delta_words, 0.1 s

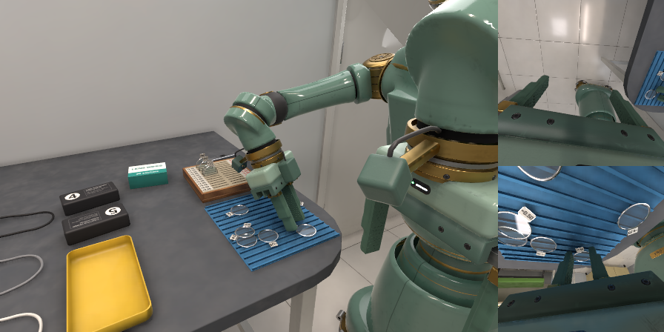R 84 335 481, 40 88 -25, 51 1 86, 28. L 157 222 218, 0 100 0, -33 0 94, 110. Camera 358, 0 42 91, 100 1 0

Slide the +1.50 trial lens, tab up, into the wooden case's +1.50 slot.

R down 3 tipaway 1 ccw 1 L right 0 tipaway 0
